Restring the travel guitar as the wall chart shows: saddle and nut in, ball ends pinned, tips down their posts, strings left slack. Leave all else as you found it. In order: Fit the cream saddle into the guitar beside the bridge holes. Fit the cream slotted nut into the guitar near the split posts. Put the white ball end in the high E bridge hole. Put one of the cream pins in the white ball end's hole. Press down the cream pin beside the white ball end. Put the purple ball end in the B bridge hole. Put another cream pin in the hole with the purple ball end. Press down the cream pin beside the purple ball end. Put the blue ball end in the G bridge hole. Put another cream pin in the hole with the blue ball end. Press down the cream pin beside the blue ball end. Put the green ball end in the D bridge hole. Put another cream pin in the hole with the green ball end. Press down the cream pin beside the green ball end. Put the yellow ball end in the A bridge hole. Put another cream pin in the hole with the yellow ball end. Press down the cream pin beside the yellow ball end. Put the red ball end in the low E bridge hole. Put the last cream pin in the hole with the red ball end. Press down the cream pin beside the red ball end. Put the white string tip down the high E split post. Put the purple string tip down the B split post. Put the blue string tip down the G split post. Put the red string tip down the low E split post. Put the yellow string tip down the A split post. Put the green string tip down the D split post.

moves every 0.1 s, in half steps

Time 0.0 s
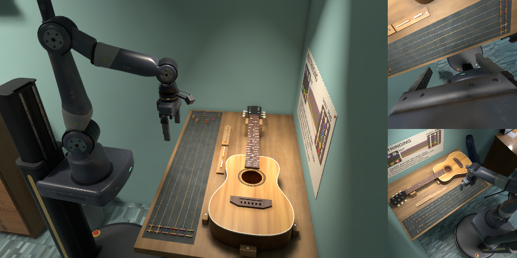C532 R475646476500600500474500404110e397555474

R499500498
B502504501
B506514503
B512526506
B517538508
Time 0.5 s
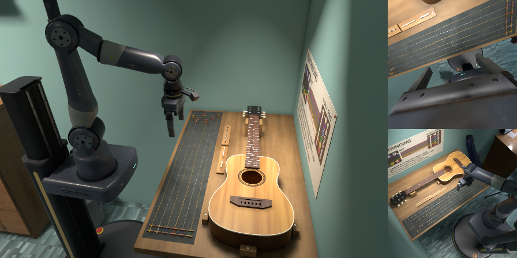C532 R480646484500600500475500403110e401555479

B521547510
B524552511
B524554512
B523552511
B520545510
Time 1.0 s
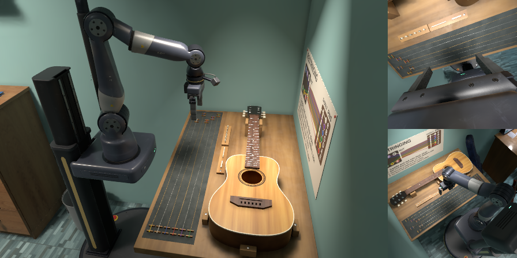C532 R499646513500600500479500402110e419555504

B517536508
B511524506
B505512503
hold
hold
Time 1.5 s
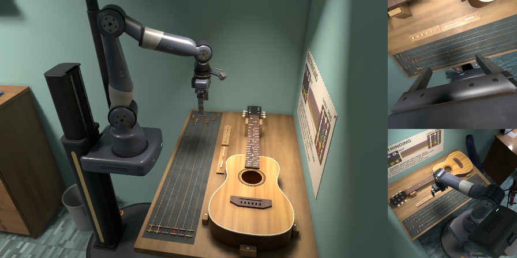C532 R505646522500600500480500402110e427555514

hold
hold
R502504496500494500500
R505510493500486500460
R509518489500474500460
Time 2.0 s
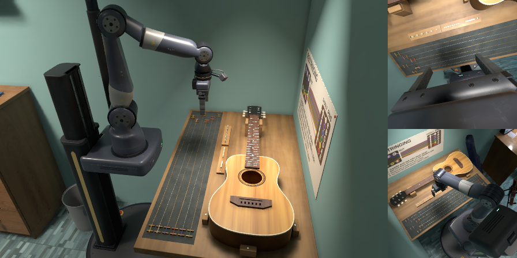C532 R506648521500600500488500401104e428555514

R515524487500462500460
R520532483500452500460
R523536481500446500460
R522538479500446500460
R523538481502446499460
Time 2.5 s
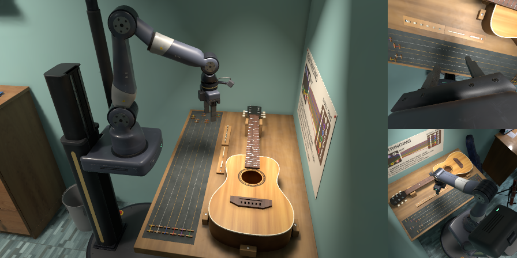C532 R511657517500600500535500406059e437556514

R522538479502444499460
R522536479499444498460
R523536481499444498467
R523538481500444500500
R523538481500444500500
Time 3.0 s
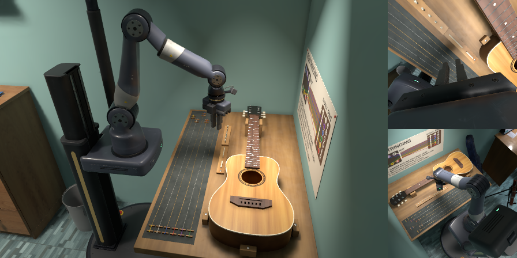C532 R518668511499600500578501438014e449559513

R521536482499446498500
R520538483499448498500
R520540486500452500500
R518544493500462500500
R514548501502474499500
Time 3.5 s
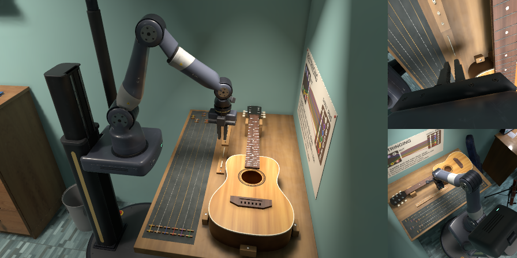C532 R523678508499600500596500474013e460563511

R511552509502486499500
R509554514500494500500
R506550516
R504544515
R503530510
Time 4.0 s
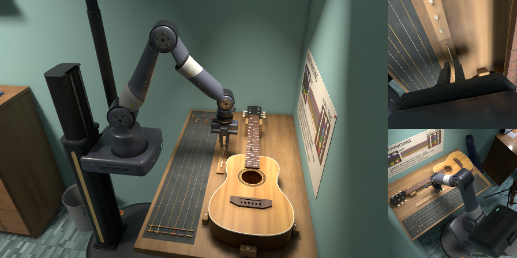C532 R526694512499600500598501480013e471569513

R501518504
R498508501
hold
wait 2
R500498500
R500502500
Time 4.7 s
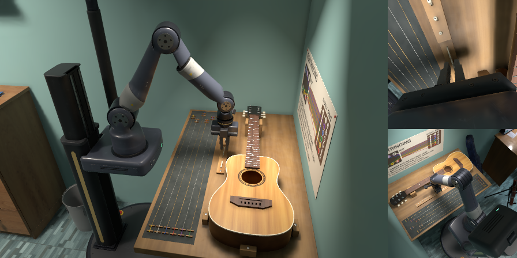C532 R526695513500600500598500480013e473571513

R497508500
R496516501499500498500
R496522501
R496522501502500499500
R497514500
